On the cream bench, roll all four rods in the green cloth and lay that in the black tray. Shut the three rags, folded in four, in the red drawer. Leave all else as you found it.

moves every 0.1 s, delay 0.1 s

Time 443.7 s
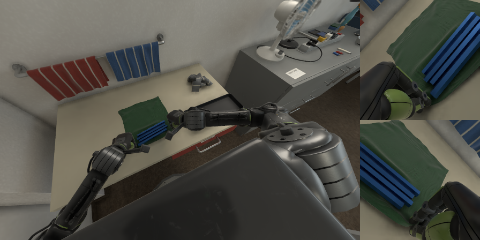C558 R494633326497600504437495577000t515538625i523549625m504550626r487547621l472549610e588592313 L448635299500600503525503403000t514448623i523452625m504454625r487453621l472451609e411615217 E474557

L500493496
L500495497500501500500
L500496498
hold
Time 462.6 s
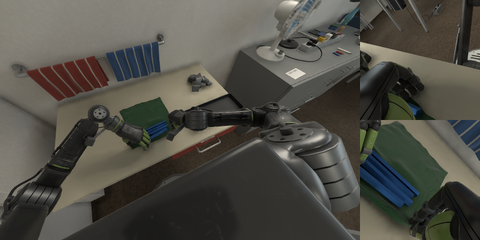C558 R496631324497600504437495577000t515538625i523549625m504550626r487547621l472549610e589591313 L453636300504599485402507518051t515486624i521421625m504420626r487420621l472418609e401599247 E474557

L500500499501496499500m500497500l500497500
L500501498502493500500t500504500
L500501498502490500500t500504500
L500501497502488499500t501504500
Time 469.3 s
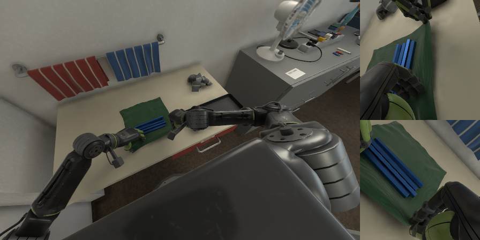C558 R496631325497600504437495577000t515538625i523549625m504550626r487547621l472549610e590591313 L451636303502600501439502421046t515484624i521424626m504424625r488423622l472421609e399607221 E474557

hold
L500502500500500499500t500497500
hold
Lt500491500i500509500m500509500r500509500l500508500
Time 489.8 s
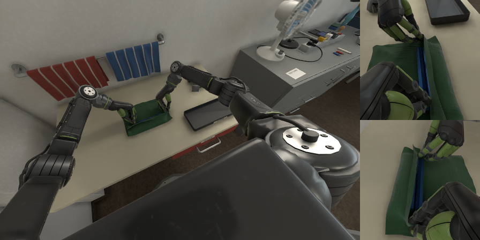C558 R483632352516587453402507480000t514539625i523550625m504551626r487547621l472549610e553581332 L441632332525587458423492437000t514453622i524452625m504452625r487453622l472451609e410590265 E474557

hold
hold
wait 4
L499496499501500501500
L499493500503500501500t502492496i496508497m501502499r500497500l500497500
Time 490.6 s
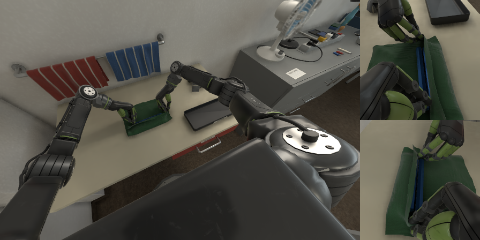C558 R483632352516587453402507480000t514539625i523550625m504551626r487547621l472549610e553581332 L441632332525587458423492437000t514453622i524452625m504452625r487453622l472451609e410590265 E474557

L499489500506500502500t501505500i497497500m500492501r500490501l501493500
R499499499 L499487499508500503500t501516502i499486501m500486500r500487500l500484500
L499487497509500504500t501517502i499486500m500488500r500486500
R499499499 L500488495509500504500t501515503i500488501m500489501r500490500l500493500
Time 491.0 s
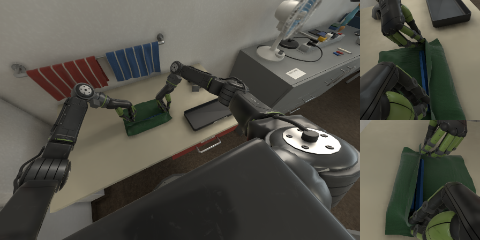C558 R483632352516587453402507480000t514539625i523550625m504551626r487547621l472549610e552581332 L441627333522592467423495437002t514461623i522445626m504443625r487443622l473441609e407591262 E474557

R499499499 L502488491510501505500i499494500m500495501r500493500l500494500
R499499499 L505490487510502505500m500497500
R499499499 L507492484510502504500
L508494484510502504500
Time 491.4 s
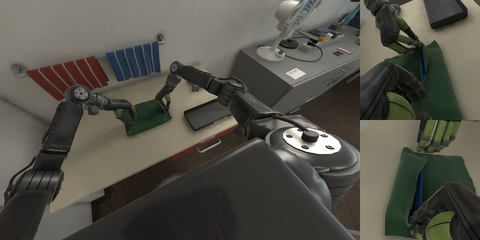C558 R482632352516587453402507480000t514539625i523550625m504551626r487547621l472549610e552581332 L442623329514597481422499438021t515471625i521436626m504436625r487435622l472433609e403594255 E474557

R499499499 L509497485510503504500
R499500500 L510501486510503504500
L509504488509502504500
R500499499 L508504490507501504500
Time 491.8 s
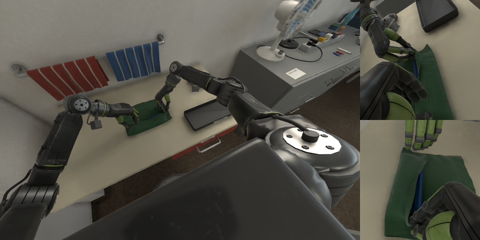C558 R482633352516587453402507480000t514539625i523550625m504551626r487547621l472549610e551581332 L445623324508600495420504441021t515472625i521436626m504436625r487434622l472432609e400598247 E474557

L507503492505501502500
L505503494504501501500
R500499499 L502502496502501501500
hold
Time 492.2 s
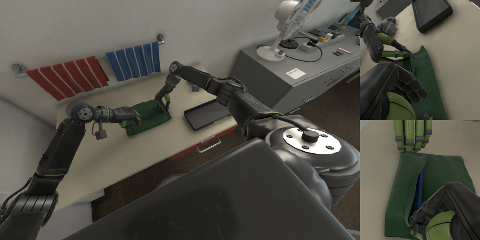C558 R482633352516587453402507480000t514539625i523550625m504551626r487547621l472549610e551581332 L448625321505600503419505442021t515472625i521436626m504435625r487434622l472432609e400601242 E474557

hold
Rt504524490
Rt503516494i497493497m500497498r500504501l499504500
R500498499t502501498i498505500m500507499r500511501l499510500
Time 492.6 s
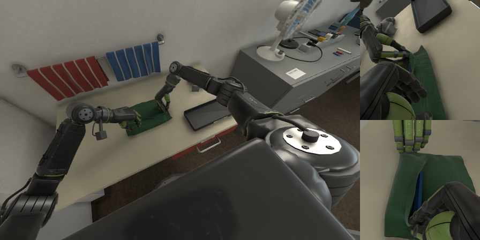C558 R481633352516587453402507480000t514539625i523550625m504551626r487547621l472549610e551581332 L448625321504600503418505442021t515472625i521436626m504435625r487434622l472432609e400601241 E474557

Rt502490499i499514500m500511499r500514500l500516500
Rt502487500i499516500m500512499r500516501
R500499500t501487500i499514499m500510500r500510500
Rt500494501i499506500m500505501l500505500
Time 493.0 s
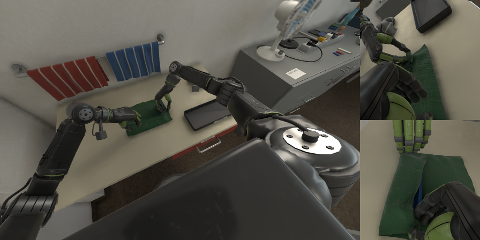C558 R481633352516587453402507480018t515530624i522563626m504563625r487563622l472565610e551581332 L448625321504600503418505442021t515472625i521436626m504435625r487434622l472432609e400601241 E474557

R500499499t500499501i500501500
Rt500501500i500499500
R500499499
Ri500499500
hold
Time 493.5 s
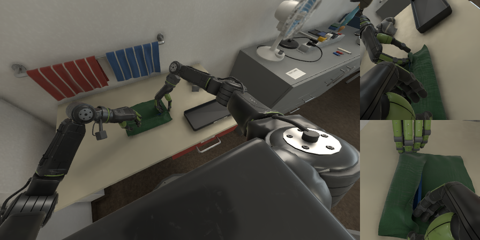C558 R481633353516587453402507480023t515528624i521566625m504566626r487566622l472568610e550581332 L448625321504600503418505442021t515472625i521436626m504435625r487434622l472432609e400601241 E474557

R499498500
hold
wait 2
R499497501501500500500 L498497501
R499496504502500501500 L496496503
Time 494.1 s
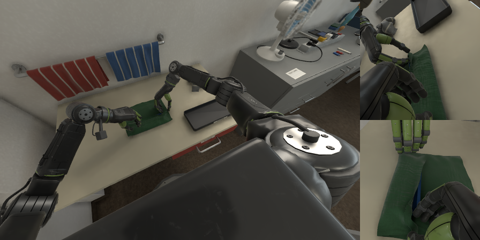C558 R481633353516587453402507480023t515528624i521566625m504566626r487566622l472568610e550581332 L448625321504600503418505442021t515472625i521436626m504435625r487434622l472432609e400601241 E474557

R499494507504500502500 L493494506
R499492509505500502500 L490492508
R499488508507500503500 L487491509
R500486507509500504500 L485492509
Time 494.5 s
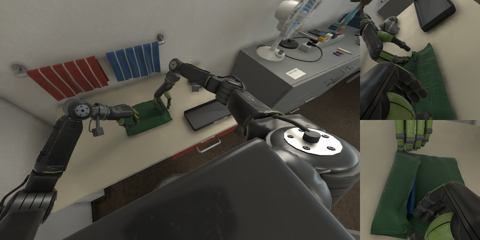C558 R480631356514590458402506480023t515528624i521566625m504566626r487566622l472568610e550579333 L445623324504600503418505442021t515472625i521436626m504435625r487434622l472432609e399599243 E474557

R502485505510500505500 L484492509
R502485504510500505500 L483492508
R502487502509500504500 L484494507
R501488501507500503500 L486496505
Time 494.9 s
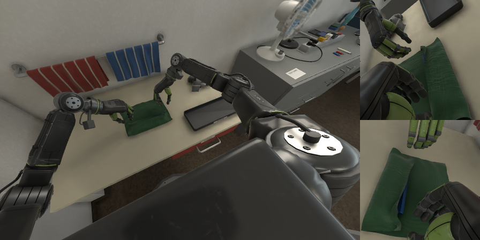C558 R480625360508595471402502481023t515528624i521566625m504566626r487566622l472568610e556578333 L438620328504600503418505442021t515472625i521436626m504435625r487434622l472432609e398596246 E474557

R500491499505500503500 L489496503
R501493499504500502500 L492497502
hold
hold
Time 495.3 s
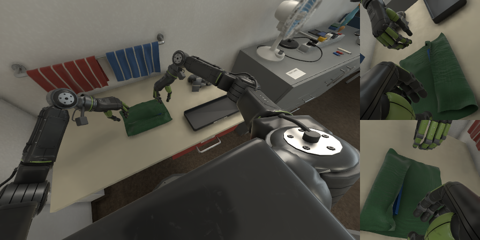C558 R480621360504598480402500481023t515528624i521566625m504566626r487566622l472568610e561577333 L432619330504600503418505442021t515472625i521436626m504435625r487434622l472432609e397594247 E474557

L500499499
hold
R500499498
R500499496501500501500
R500499493502500501500
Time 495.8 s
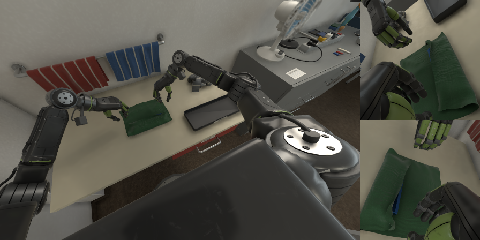C558 R480621360504598480402500481023t515528624i521566625m504566626r487566622l472568610e561577333 L432619331504600503418505442021t515472625i521436626m504435625r487434622l472432609e397594247 E474557

R501499489503500501500
R501499486504500502500
R502500483504500502500
R502500481504500502500e516500496
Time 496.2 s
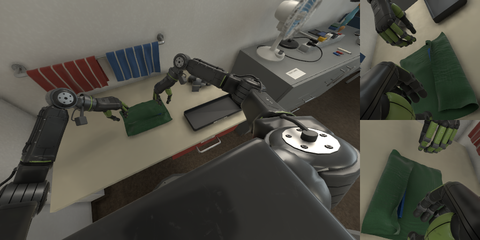C558 R481621356502599485402499481023t515528624i521566625m504566626r487566622l472568610e566578331 L432619331504600503418505442021t515472625i521436626m504435625r487434622l472432609e397594247 E474557

R503500481505500502500
R503501481505500502500
R503502481504500502500
R503503482503500502500
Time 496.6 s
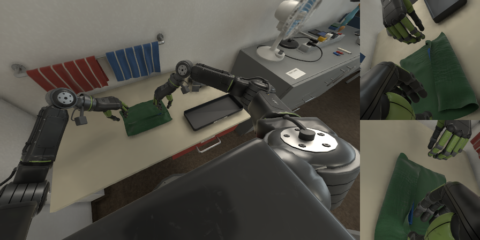C558 R482622348499600492402497481023t515528624i521566625m504566626r487566622l472568610e573578329 L432619331504600503418505442021t515472625i521436626m504435625r487434622l472432609e397594248 E474557

R503505482503500502500
R503506482504500502500
R503509485503500502500
R502512489502500501500
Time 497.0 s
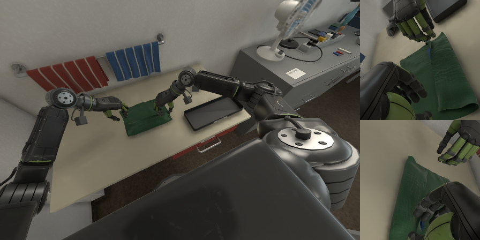C558 R483625341496600498402495481023t515528624i521566625m504566626r487566622l472568610e578580326 L432619331504600503418505442021t515472625i521436626m504435625r487434622l472432609e397594248 E474557

R500513497
R497513504
R494510510
R493505513
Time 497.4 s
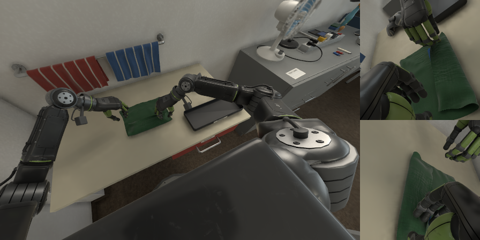C558 R482631341495600499402495481023t515528624i521566625m504566626r487566622l472568610e579582325 L432619331504600503418505442021t515472625i521436626m504435625r487434622l472432609e397594248 E474557

R492501515
R492500515
R493500515
R494501515
